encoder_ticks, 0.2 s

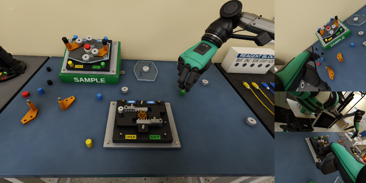R joints 116 70 -100 93 135 -93 -88, 448 -289 102, -3 5 -100, -38 92 6, 9, tips 15 35 123, 23 59 125, 6 59 124, -10 42 56, -22 42 51. L joints 71 58 -36 124 65 -94 40, 497 205 154, 0 0 -100, -99 17 0, 96, tips 15 12 123, 21 -106 124, 4 -106 125, -13 -107 122, -28 -104 102. Torso joints 182. Base. Head -16 32. Camera 175 -24 381, 69 -23 -68, -26 -96 5
3371,2845,906,3101,3589,992,1047,9,15,35,123,23,59,125,6,59,124,-10,42,56,-22,42,51,2856,2714,1642,3460,2784,976,2507,96,15,12,123,21,-106,124,4,-106,125,-13,-107,122,-28,-104,102,182,0,0,2048,1870,2411

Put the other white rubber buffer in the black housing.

3378,2775,905,3168,3612,917,952,0,15,45,120,22,51,122,6,54,123,-11,42,56,-22,42,51,2865,2712,1645,3459,2788,969,2506,96,15,12,123,21,-106,124,4,-106,125,-13,-107,122,-28,-104,102,178,0,0,2048,1868,2411
